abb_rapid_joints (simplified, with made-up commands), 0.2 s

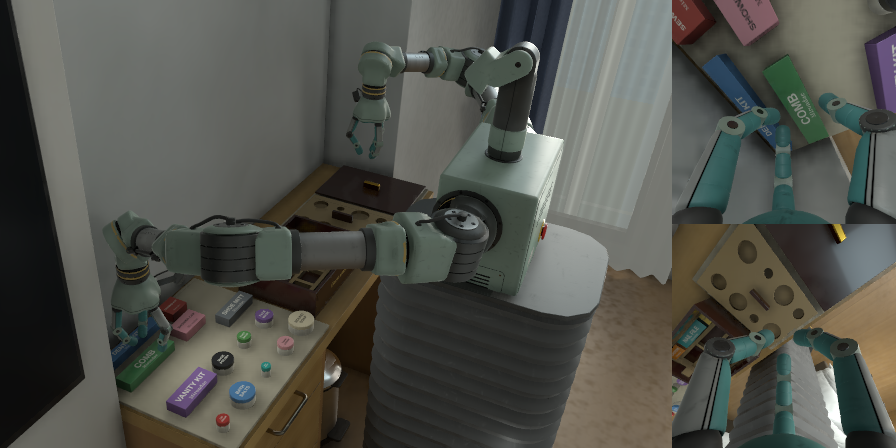R joints 108 64 -95 115 -119 119 -9, 419 -337 228, 0 0 -100, -94 -34 0, 26, tips 0 -21 147, 18 10 147, -18 10 147. L joints 97 42 -119 66 129 -82 43, 595 382 71, 1 0 -100, -100 0 -1, 37, tips 0 50 147, 12 -7 147, -12 -8 147. Torso joints 362. Base. Camera -150 1165 985, 34 -78 -52, -90 -42 5
T_ROB_R: MoveAbsJ [107.9,64.4,-95.2,115.2,-118.8,118.6,-9.0], v10, fine, tool0;
T_ROB_R: g_MoveTo 25.9;
T_ROB_R: Set_thumb [0.0,-21.3,146.8];
T_ROB_R: Set_index [18.1,10.3,146.8];
T_ROB_R: Set_middle [-18.0,10.3,146.8];
T_ROB_L: MoveAbsJ [97.1,42.4,-118.8,66.0,128.6,-82.3,43.2], v10, fine, tool0;
T_ROB_L: g_MoveTo 36.6;
T_ROB_L: Set_thumb [0.0,50.5,147.0];
T_ROB_L: Set_index [12.2,-6.8,146.7];
T_ROB_L: Set_middle [-11.8,-8.2,147.1];
Set_torso [361.9];
Set_base [0.0,0.0,0.0];

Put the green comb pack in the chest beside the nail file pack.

T_ROB_R: g_MoveTo 26.2;
T_ROB_R: Set_thumb [0.0,-21.8,146.9];
T_ROB_R: Set_index [18.4,10.3,146.9];
T_ROB_R: Set_middle [-18.4,10.4,146.9];
T_ROB_L: MoveAbsJ [95.4,42.3,-118.3,62.5,128.8,-82.8,40.4], v80, fine, tool0;
T_ROB_L: g_MoveTo 36.5;
T_ROB_L: Set_thumb [0.0,50.7,147.0];
T_ROB_L: Set_index [12.3,-6.9,146.6];
T_ROB_L: Set_middle [-12.0,-8.9,147.3];
